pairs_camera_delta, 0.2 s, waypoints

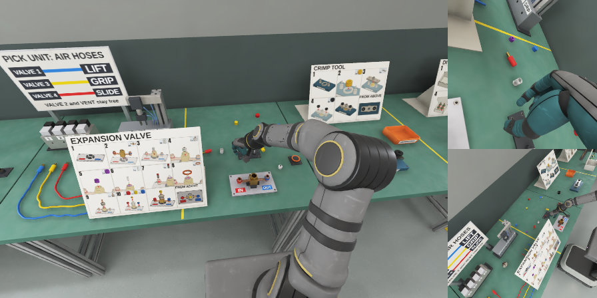R 64 27 797, 7 65 76, -65 -55 53, 16, tips 13 19 105, 13 58 106, 5 37 62. Base. Camera 680, 0 -69 -72

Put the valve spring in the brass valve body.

position x=-19 y=-20 z=+25 rotation rx=+1.5 ry=-8.5 rz=-10.5 grip=-11 thumb thumb_x=+0 thumb_y=+6 thumb_z=-1 index index_x=+0 index_y=-6 index_z=-2 middle middle_x=+0 middle_y=+0 middle_z=-1 | base forward=+0 left=+0 turn_left=+0.0
